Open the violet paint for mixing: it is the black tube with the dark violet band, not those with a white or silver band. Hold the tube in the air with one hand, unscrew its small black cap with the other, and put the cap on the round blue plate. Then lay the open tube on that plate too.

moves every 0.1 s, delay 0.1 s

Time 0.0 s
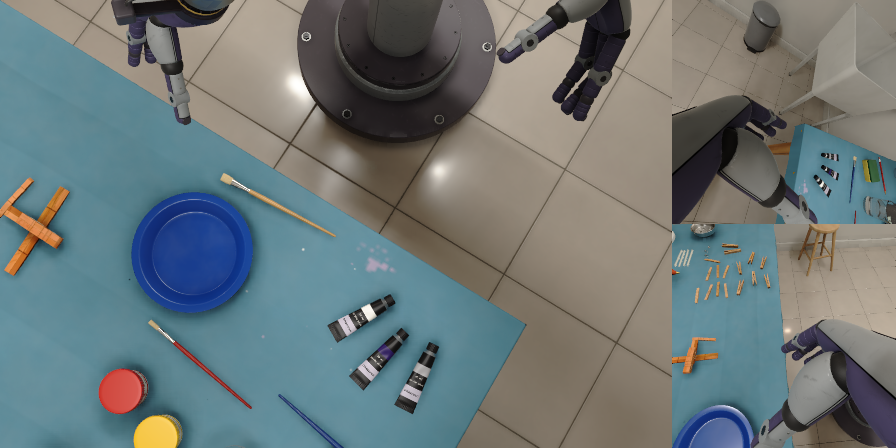C580 R446685324484582445447540575106t516488636i528615637m506616638r482616634 L556668318443543430424440525105t517512636i528385637m505384638r482384634

hold
Lm500501500
Lm500519500r501510502
Lm500542495r504541499
Lm500564476r506569479
Li500501500m500559461r505569459
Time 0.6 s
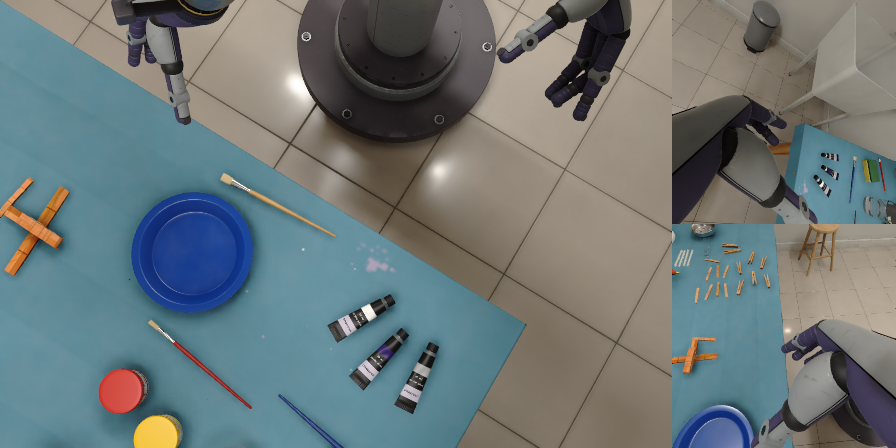C580 R446685324484582445447540575106t516488636i528615637m505616638r482616634 L556668318443543430424440525089t517512636i528385637m506427632r486425632

Lr503541463
Lr501515479
Lr500505490
Li500501500r500503491
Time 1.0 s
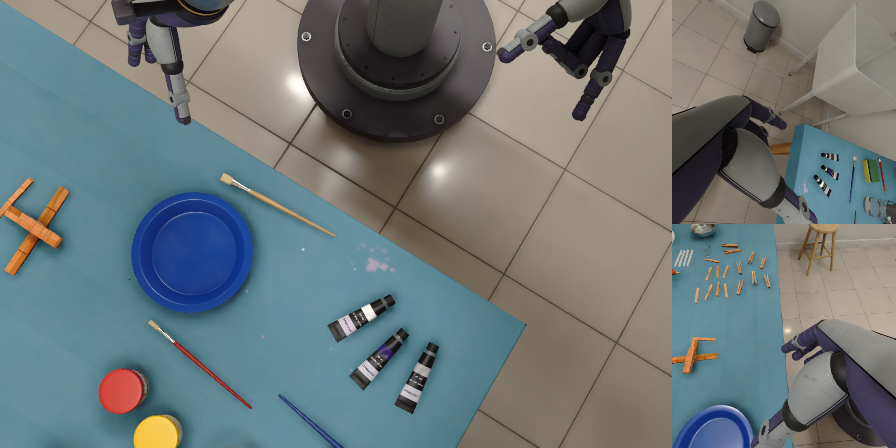C580 R446685324484582445447540575106t516488636i528615637m506616638r482616634 L556668318443543430424440525071t517512636i528386637m505463599r489467595

R498500500499497502500t500506501i499494501m500494500r501494500 L497505494500501498500t500494501i499509501
R495499499498493506500t500511501i499489501m500488500r501488500 L493512484500503495500t500489501i499514501
R492498499498490509500t500511501i499487500m500488500r501488500 L489519474500505493500t500488501i499514501r500501499
R491498499497488511500t500512500i499490500m500488500r501489500 L487524467500506491500t500488500i499512500
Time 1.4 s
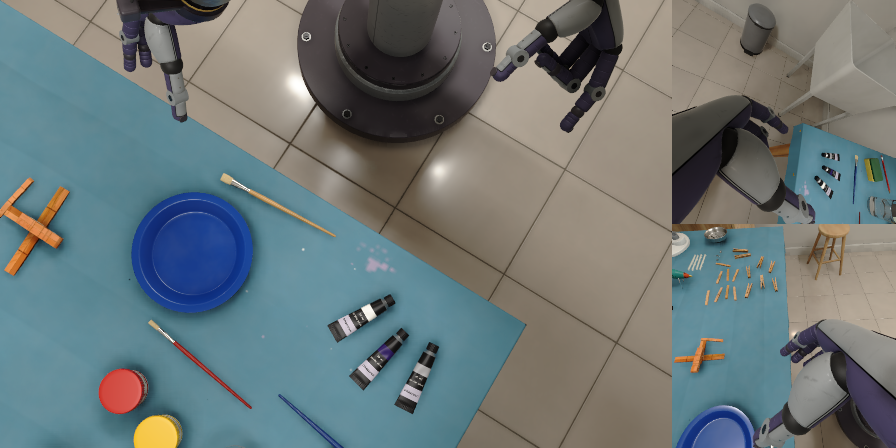C580 R444684323483579441438537569090t517498637i527604638m506605638r483605634 L553672312443547432422445528054t517502637i527399638m506463599r489469588

R490498499497487512500t500511500i499490500m500488500r501489500 L484527463501506489500t500489500i499511500
R491498499497487511500t500511500i499489500m500488500r501489500 L483529460500507488500t500489500i499510500
R490498499497487511500t500511500i499490500m500488500r501489500 L482530459500507488500t500488500i499511500
R489498499497488512500t500510500i499490500m500488500r501488500 L482531459500507488500t500489500i499511500
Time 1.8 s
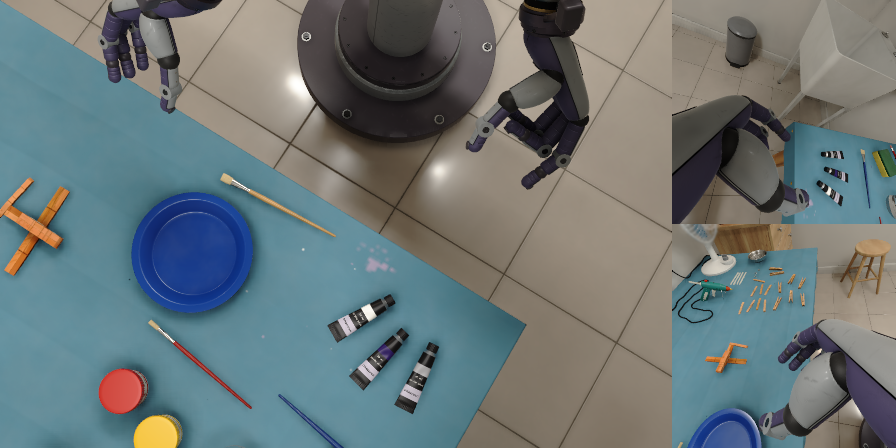C580 R440683323482573434420528553063t517511637i526591638m506591638r485592634 L546685296445557439417458536034t517489637i526412639m506463599r489470588

R490497499497488512500t500509500i499489500m500488500r501488500 L482530459500507488500t500490500i499511500
R490498499497487511500t500509500i499488500m500495500r501489500 L482531458500508487500t500491500i500506500
R490498500497487511500t500509500i499494500m500495500r500494500 L482530459500508488500t500501500
R490498499497488511500t500501499i500497499r500497500 L482530459500507488500t500494499i499510498m500501497r500500498
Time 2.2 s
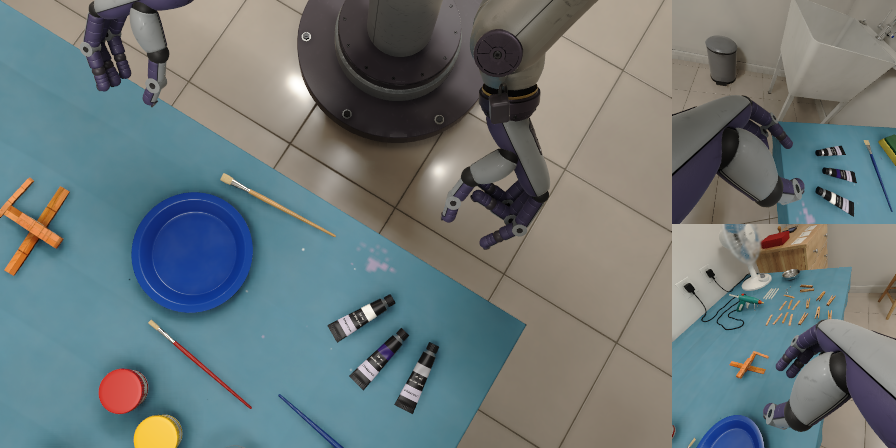C580 R436682322484567428408515535041t517522637i525578638m506581638r486579634 L539699278449567445415473546019t517479637i525422639m506463599r489470588

R491498499497488511500t501509498i499493498m500493499 L483528461500507488500t500499500i500501500m500501500r500500501
R490498499497488511500t500499500i500498500m500499500 L483526463500507489500t500495500r500500501
R491498499497489510500t500507499i500496499m500499499 L486523468500506491500t500496500i500501500m500500501r500500501
R492499499498491508500t499499501i500503501m500501500 L488520472500505492500t500498500i500499500
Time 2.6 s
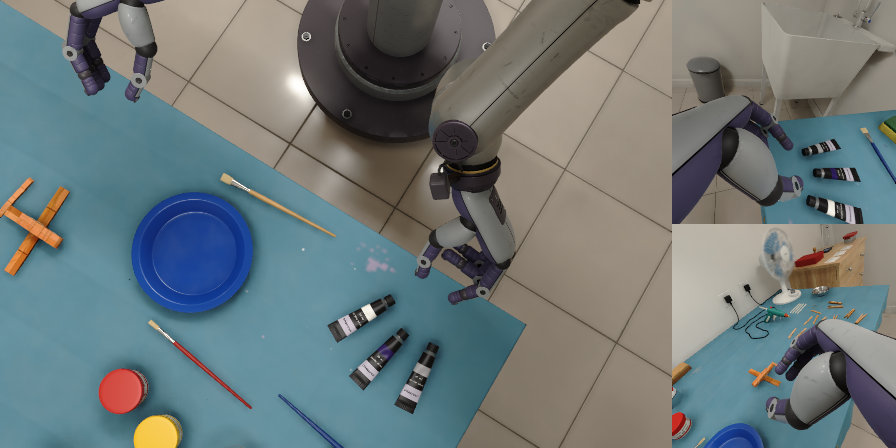C580 R432681321487561422402501518033t517526636i525575638m505577638r486578634 L532711263455575451417486554014t517475637i525425638m506464599r489470588

R495499500498494506500 L491514480499503494500i500499500
hold
Rt500499500
hold
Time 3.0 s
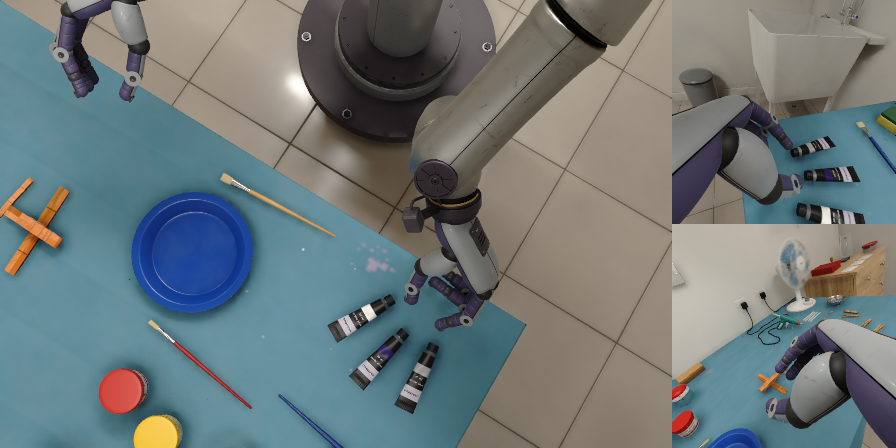C580 R431681321488559420401496512035t516526637i525577638m505577638r486578634 L530715258458577451418491556014t517474637i525424638m506464599r489470588

hold
L495504494
L488511486
L483517481
L480519479
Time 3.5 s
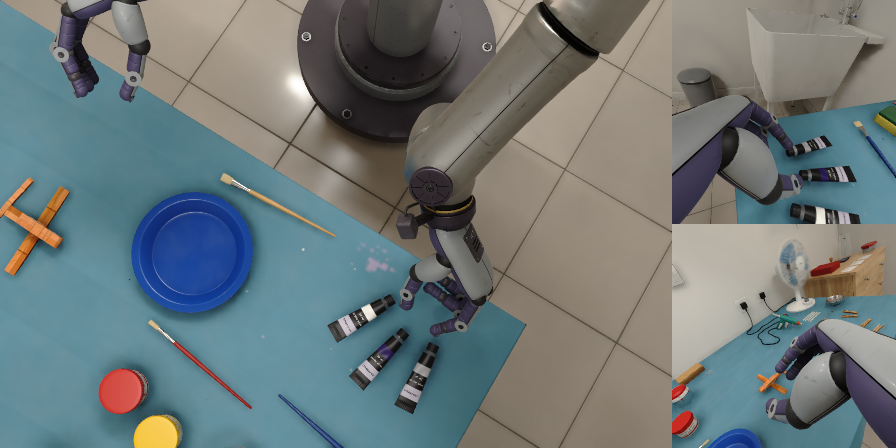C580 R431681321488559420401496512035t516526637i525577638m505577638r486578634 L526718254458577451418491556014t517474637i525424638m505464599r489470588

L482520480
L486521484
L490519489
L493517493
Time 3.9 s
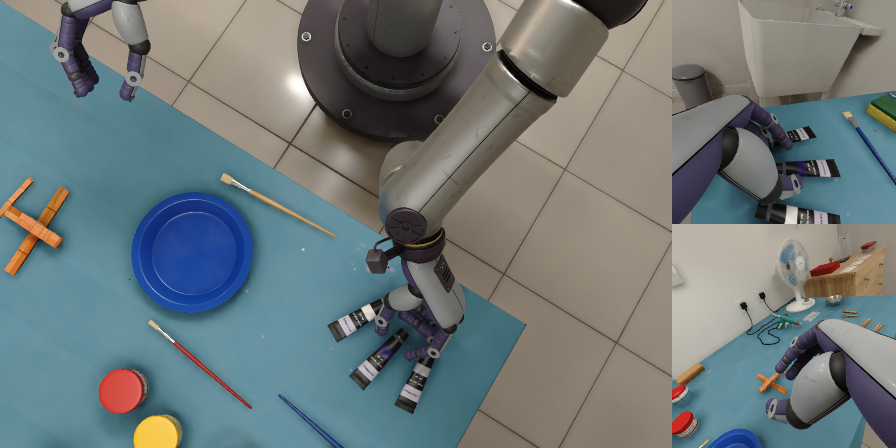C580 R431681321488559420401496513035t516526637i525577638m505577638r486578634 L519726247458577452418491556014t517474637i525424638m505464599r489470588

L496511496
hold
L499502500t499500500
hold
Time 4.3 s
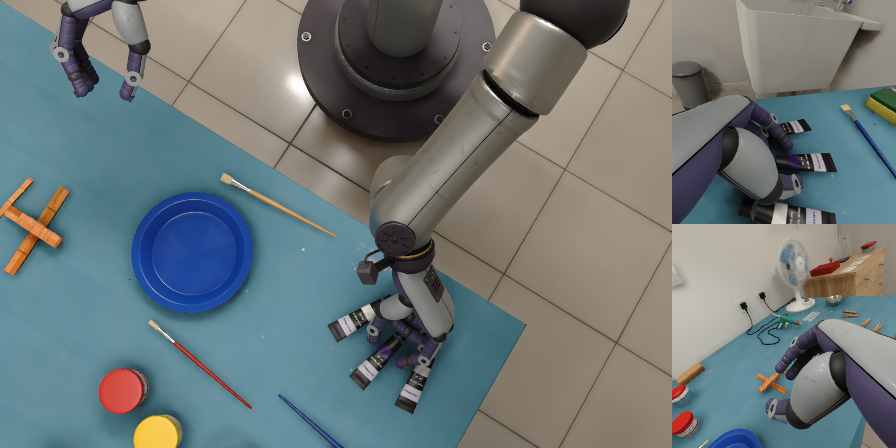C580 R431681321488559420401496512035t516526637i525577638m506577638r486578634 L518730245458576451418490556014t518474637i525424638m506464599r489470588

Li500501500
Lt499495500i500505500
hold
Li500505500
Lt498495500i499505500
Lt498495500i499505500
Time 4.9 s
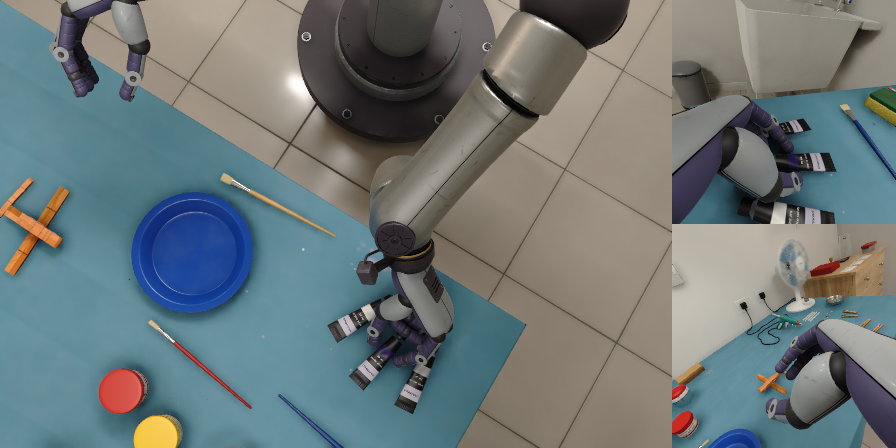C580 R431681321488559420401496513035t516526637i525577638m505577638r486578634 L518730245457576451418490556008t518472637i524430638m506464599r489470588

Lt498494500i499506500
Lt498493499i499506500
Lt498492499i499506500
Lt498494498i499504498
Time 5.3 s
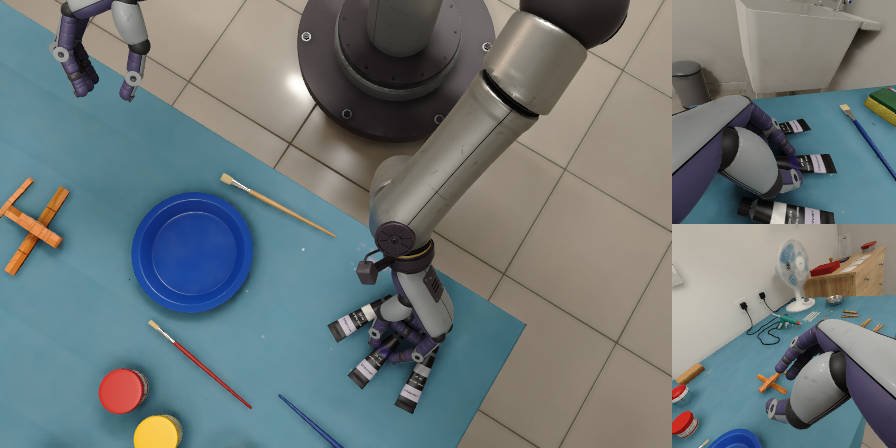C580 R431681321488559420401496513035t516526637i525577638m505577638r486578634 L518730245457576451418490556003t519469638i524435639m505464599r489470588

Lt499488497i499509496m500501496r500501496
Lt500482494i499515493m500502495r500502495
Lt500481495i499516494m500502495r500501495
Lm500502495r500501495
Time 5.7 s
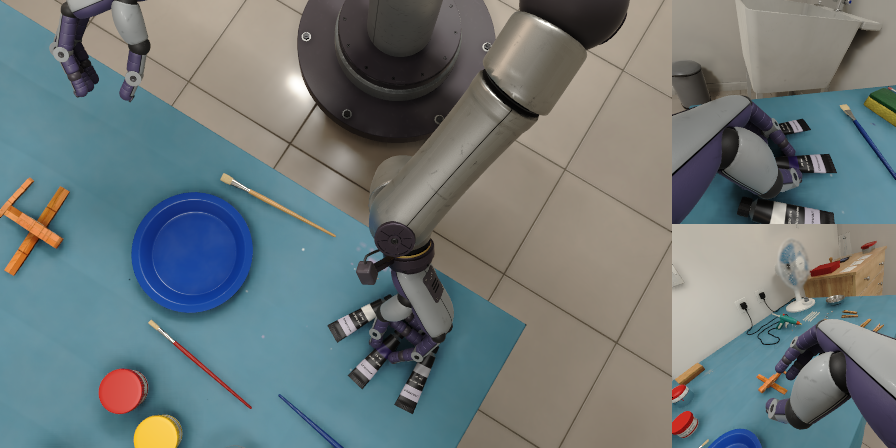C580 R431681321488559420401496513035t516526637i525577638m506577638r486578634 L517730245457576451418490556000t519467637i524437638m506465595r489471584

Lt499482495m500502495r500501495
Lm500502495r500501495
Lm500501495r500501495
Lm500501495r500501495
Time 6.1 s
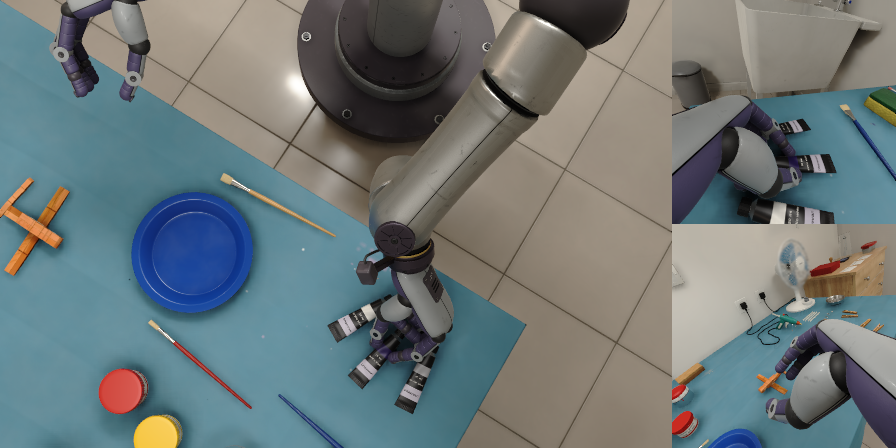C580 R431681321488559420401496513035t516526637i525577638m505577638r486578634 L517730245457576451418490556000t518467637i523437638m506468589r489472578

R498499499500497503500 L501497501m500501495r500501495
R495499498498492507500 L501488501m500501495r500500495
R493498497497488510500 L499475501t502486496i499513495m500501495
R493497496497487511500 L498465501t504491498i499509497m500500496r500499497
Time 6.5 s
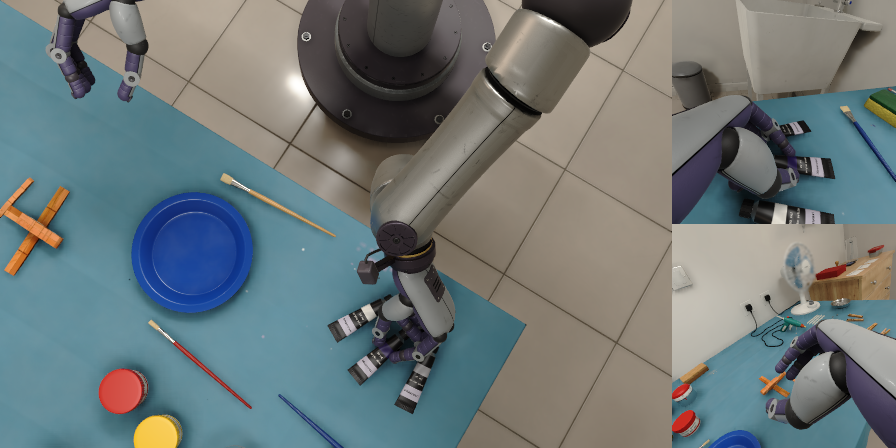C580 R429680320490557419401490505035t516526637i525577638m505577638r486578634 L518726245458576451418491556000t514466637i524436638m506469583r489473572

R493497496497487512500 L493460504502501501500t504493498i499507497
R493498497496486512500 L485457508503502502500m500499499r500499500
R493497497496486512500 L475459513504503502500t503492498
R492497496496486513500 L467467518506504503500
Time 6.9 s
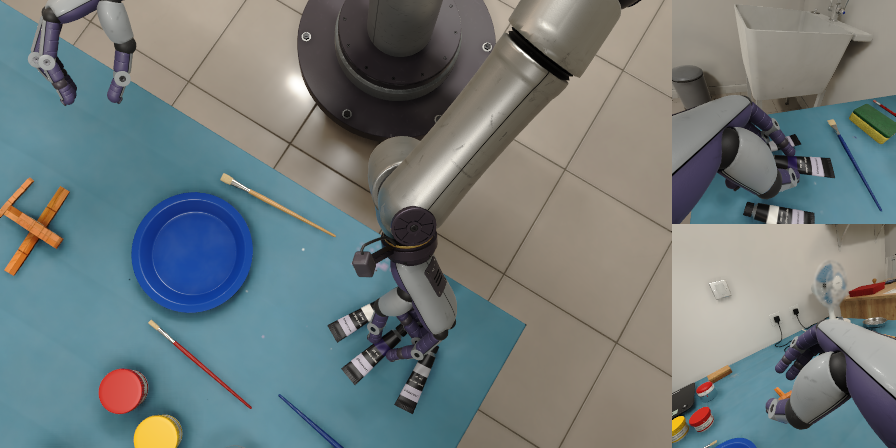C580 R426679319498552415405472486035t516526637i525577638m505577638r486578634 L513709248456577454419488558000t516467637i524436638m505468580r489472571

R493497495496486513500 L460476522507505504500
R493497496496486512500 L457483523507505505500t503491498i499509497
R493497496496486512500 L456487524507505505500t503489498i499510497r500500499
R493498496496486512500 L455489524507505505500t503491498i499509497m500500499
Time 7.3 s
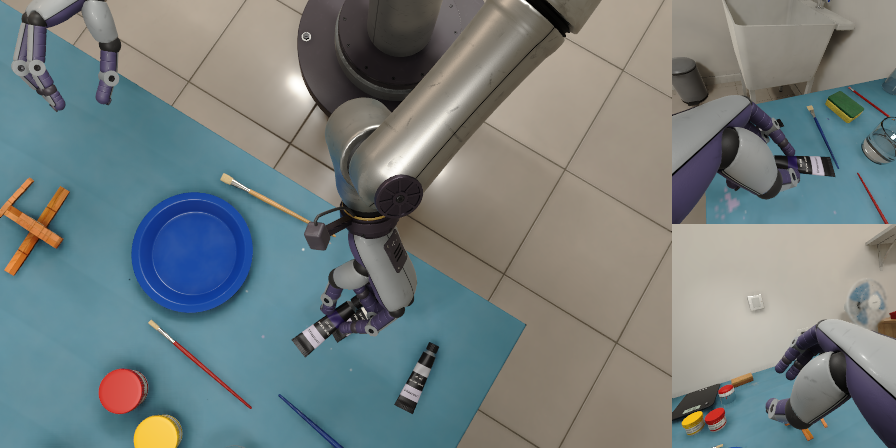C580 R424677317506548413417454469035t516526637i525577638m505577638r486578634 L495699258449578465424477561000t517467637i524436638m506468580r489472571

R493498496496486512500 L456489524507505505500t503490497i499511496
R492497496496486512500 L456489524507505505500t503488497i499513496
R492496496496486512500 L456489523507505505500t503486496i499514495
R492496496496486512500 L455489524508505504500t503485496i499515494
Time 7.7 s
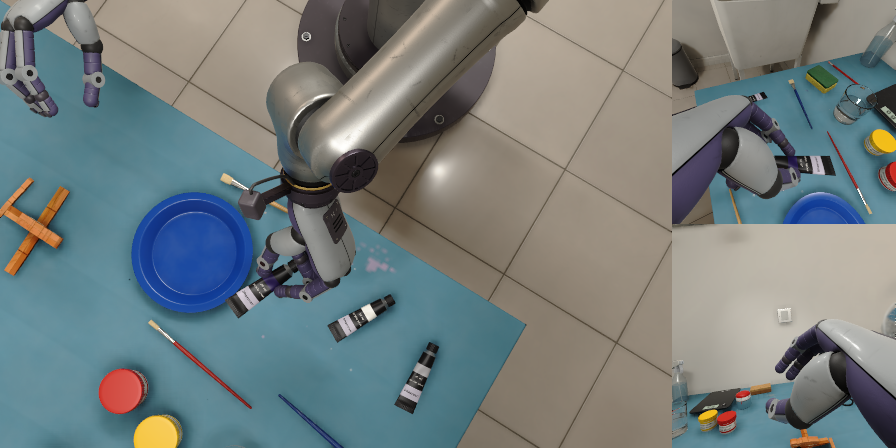C580 R421676315516546412435439456035t516526637i525577638m506577638r486578634 L476695269441578477430466563000t517467637i524436638m506468579r489472571

R493497496497486512500 L456489524508505505500t503483495i498517493
R492497496497486512500 L457489523507505505500
R492496495496486512500 L460490521506505504500i499516493
R492497495496486512500 L462491520506505504500t504483495
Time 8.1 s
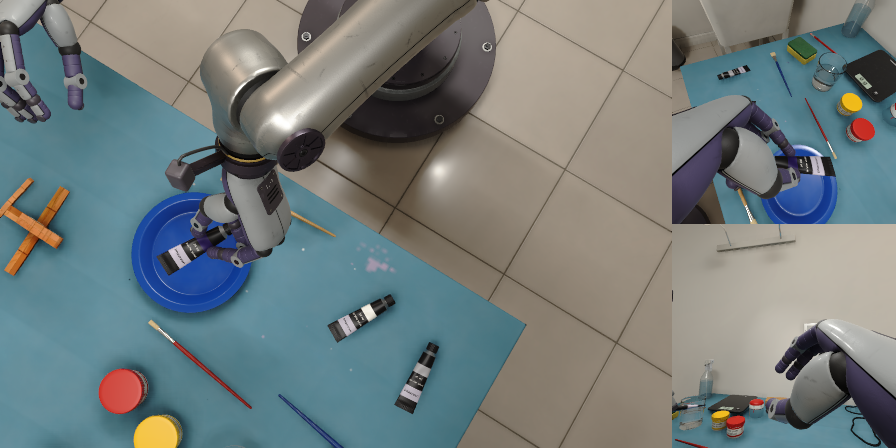C580 R418675313526546415457426448035t516526637i525577638m505577638r486578634 L457689279435575490437455563000t517467637i523437638m506468579r489472571

R493496496496486512500 L466492518506504504500
R493496496496486512500 L470492516505504504500
R493497495496486512500 L475494514504503503500t504485496i499513495r500500499
R493498494496486512500 L480495511503502502500t504487497i499512496
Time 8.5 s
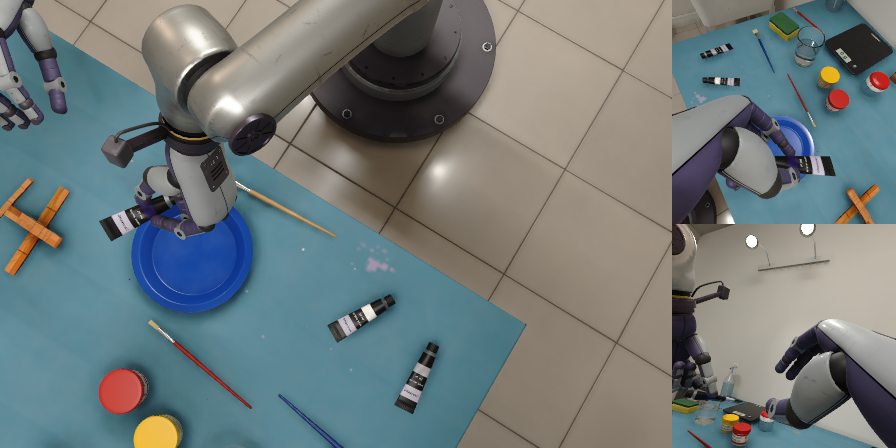C580 R415673311535547419483418445035t516526637i525577638m506577638r486578634 L443686288431572500444447563000t517467637i523437638m505468579r489472571

R496501490496487511500 L486497507502502502500t503492498i499507498
R501505484497489510500 L494498503
R507510479498492507500 Li499509497m500500501r500500501
R511514476498495504500
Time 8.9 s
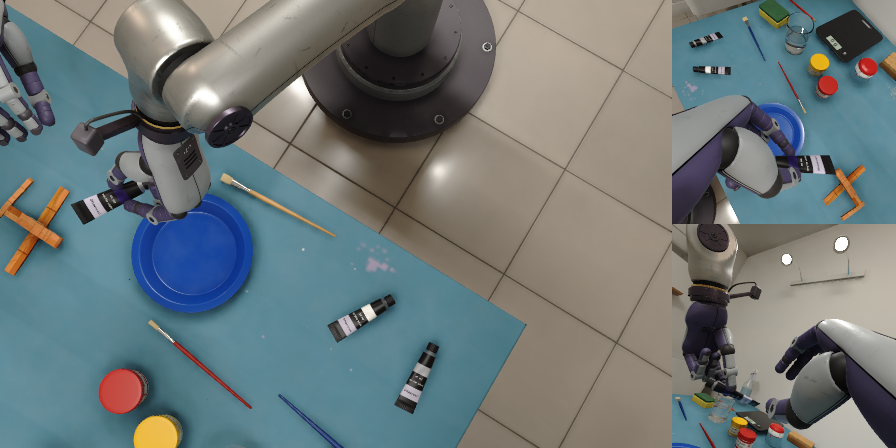C580 R414675306541550423506415448035t516526637i525577638m506577638r486578634 L438685290430571503446444563000t518467637i524435638m505468579r489472570

R512514476
R510513480 L500500500
R507508487
hold
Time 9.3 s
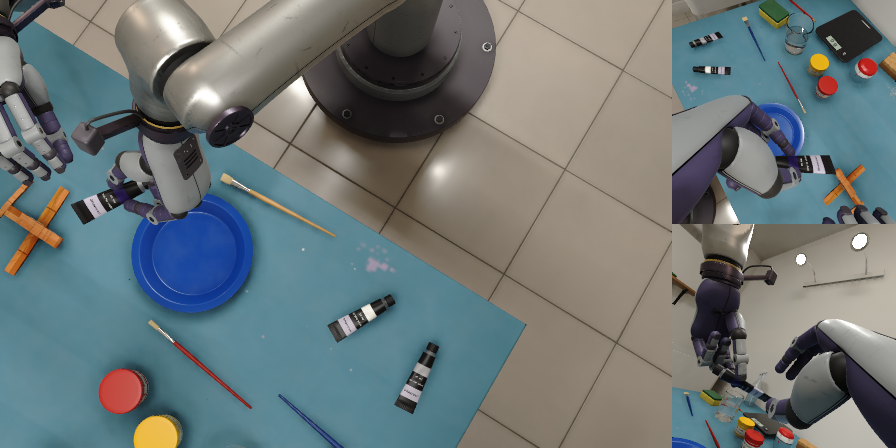C580 R419680297543549424509414449035t516526637i525577638m505577638r486578634 L438685290430571503446444563000t518467637i524436638m505468580r489472571

R500500499
hold
hold
R505501497
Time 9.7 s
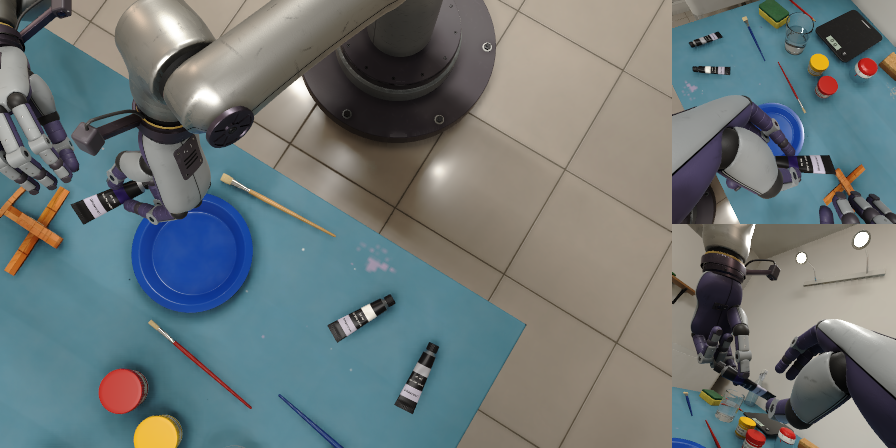C580 R420681296542549424509414450035t516526637i525577638m505577638r486578634 L438685290430571503446444563000t518467637i524436638m506468580r489472571

R514503491500501501500
R519505486
R519507484500501501500
R514509485
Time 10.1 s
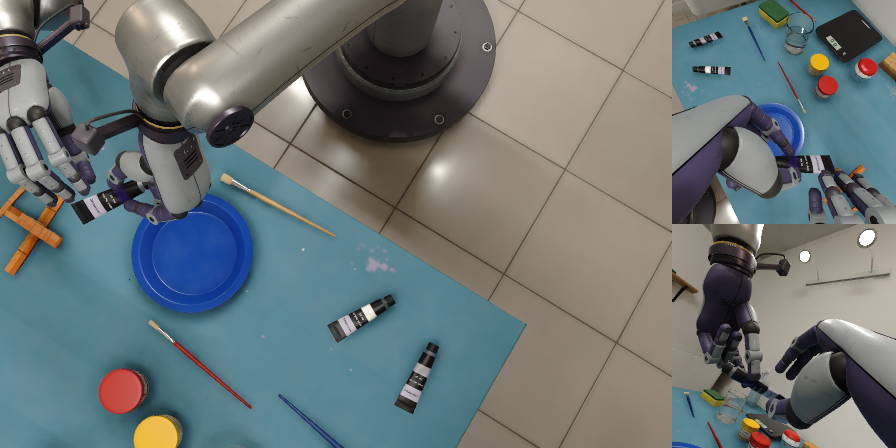C580 R426683291541550424509414449035t516526637i525577638m506577638r486578634 L438685290430571503446444563000t518467637i524436638m505468580r489472571

R511508485500501500500
R506506490
hold
R500500499
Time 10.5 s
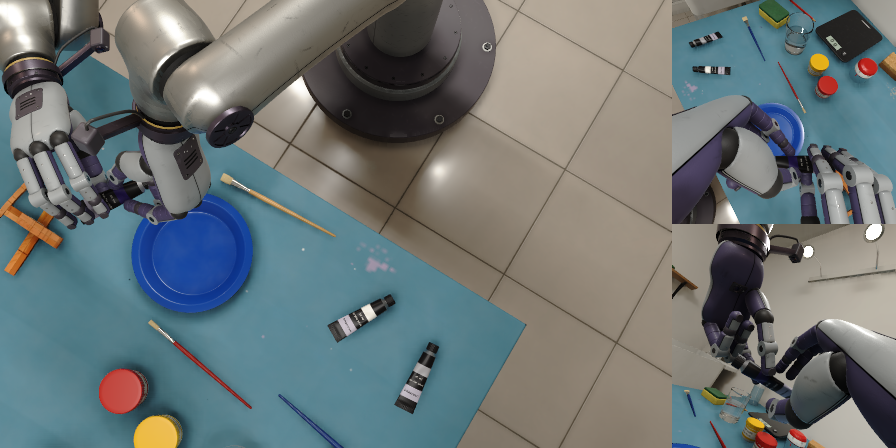C580 R429685287540550423509414449035t516526637i525577638m505577638r486578634 L438685290430571503446444563000t518467637i524436638m506468580r489472571

hold
Ri500499500r500499500
Rt500505500i499494500m500496500r501494500
hold
Ri499494500m500496500r501494500
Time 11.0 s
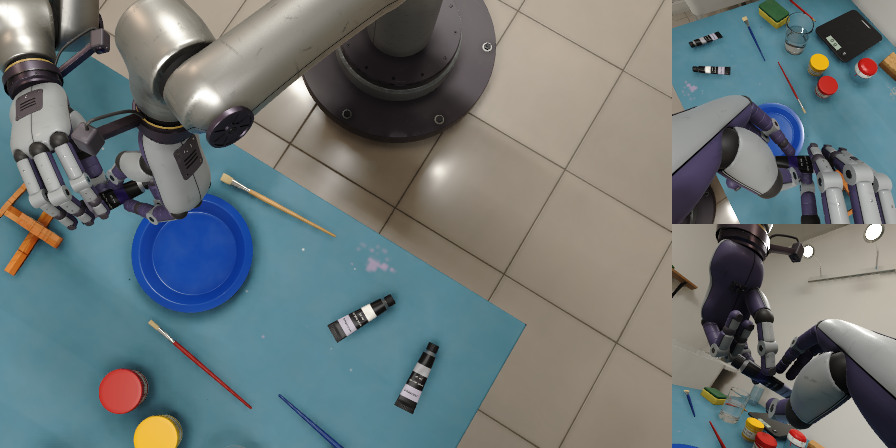C580 R429685287540550423509414449030t516528637i524574638m505575638r486574634 L438685290430571503446444563000t518467637i524436638m506468580r489472571

Rt500504500i499494500m500496500r501494500
Rt500504500i499494500m500496500r501494500
Rt500504500i499494500m500496500r501494500
Rt500504500i499494500m500496500r501494500
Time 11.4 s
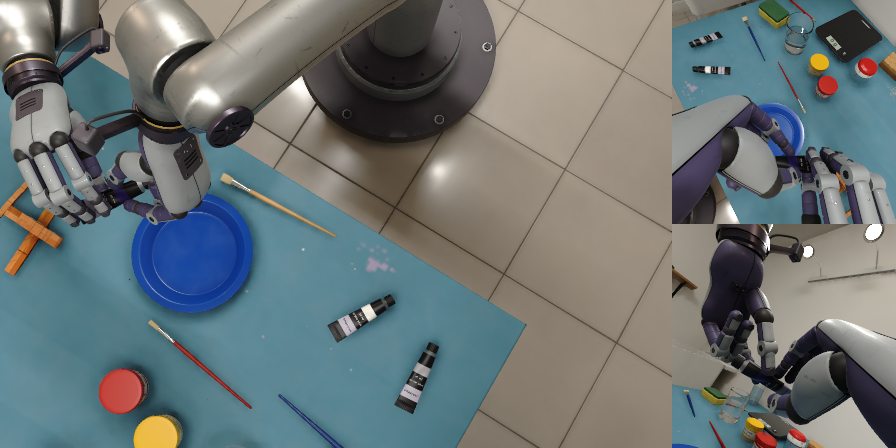C580 R429685287540550423509414449019t517533637i524566638m505570638r487567634 L438685290430571503446444563000t518467637i524436638m505468580r489472571

Rt500504500i499494499m500496500r501494500
Rt500504500i499494499m500496500r501494500
Rt500504500i499494500m500496500r501494500
Rt500499500i500501500m500496500
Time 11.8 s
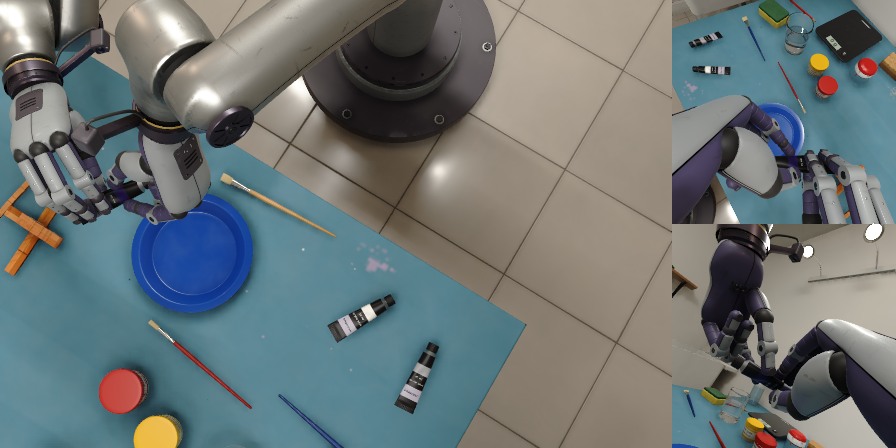C580 R429685287540550423509414449009t517537637i523560638m505565638r487559634 L438685290430571503446444563000t518467637i524436638m506468580r489472571

Rt500499500i500501500m500496501
Ri500501499m500496500
Rm500495500
Rt500507498i500496499m500498499
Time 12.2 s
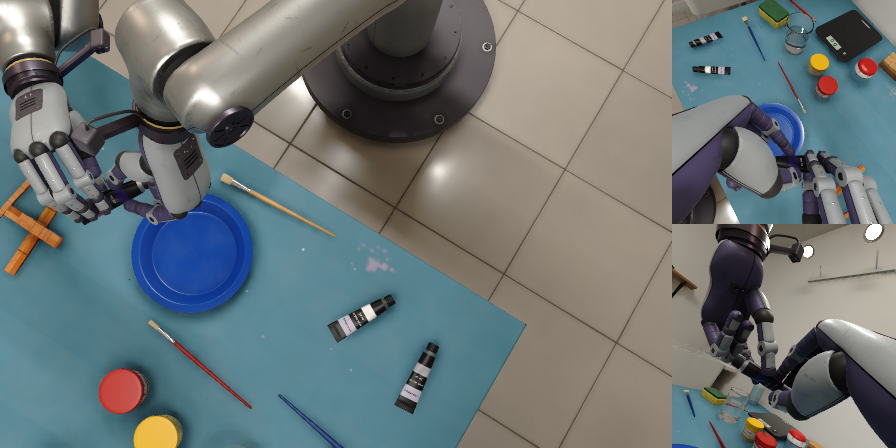C580 R429685287540550423509414449008t517535637i523560638m505560638r488556634 L438685290430571503446444563000t519467637i524436638m506468580r489472571

Rt501517495i499490497m500497498
Rt502526491i499485495m500495497r500498500
Rt503526490i499485493m500494496r500495498
Ri499484493m500493496r501494497
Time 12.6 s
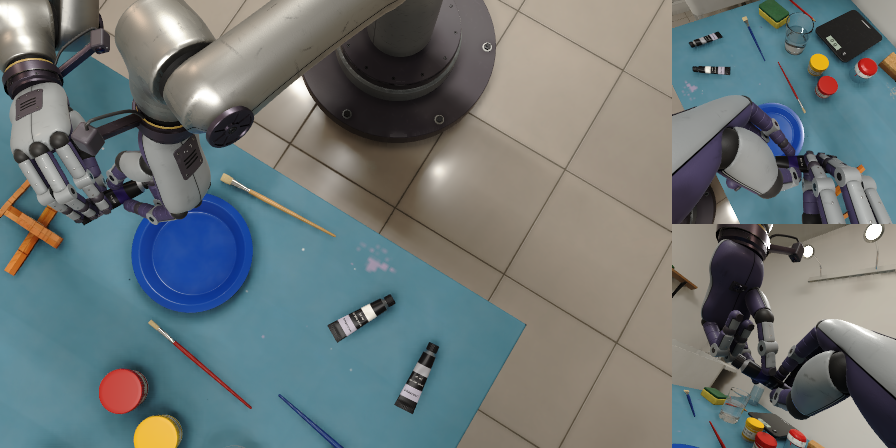C580 R429685287540550423509414449003t516539636i523559638m505558637r488557635 L438685290430571503446444563000t519467637i524435638m506468580r489472571

Rt503525490r501493497
Rm500494497r500495498
hold
Lt501493499m500500501
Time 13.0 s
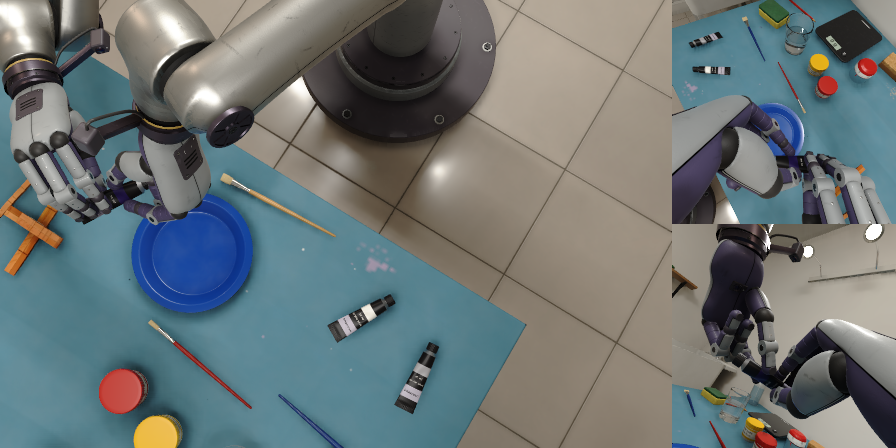C580 R429685287540550423509414449002t517539637i523559638m505557636r488555634 L438685290430571503446444563000t519467637i524435638m506468580r489472571

Lt500497499i499504498
Lt500500499i500499500m500500499
Lt500501500m500500499
Lt500501500i500498500
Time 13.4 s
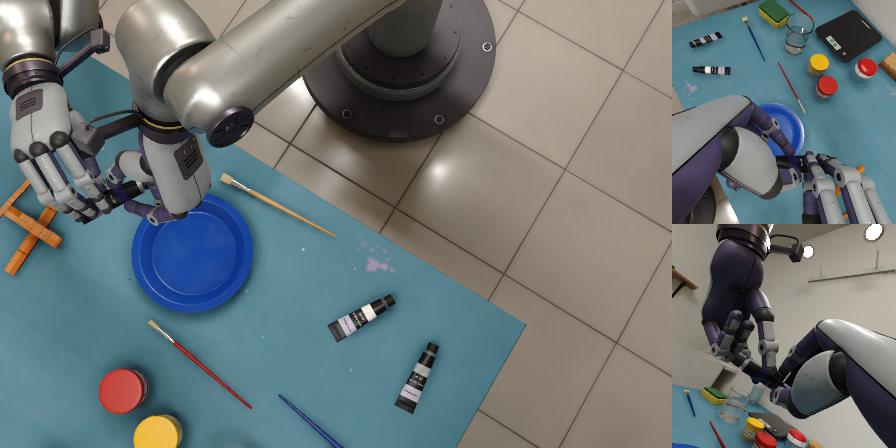C580 R429685287540550423509414449002t517539637i523559638m506557637r488555634 L438685290430571503446444563001t518468637i524434639m506468579r489472571

Lt500502500i500498500
Lt500503500i500497500
Lt499508500i501490500m500499508r500500507
Lt499506500m500498513r500499510
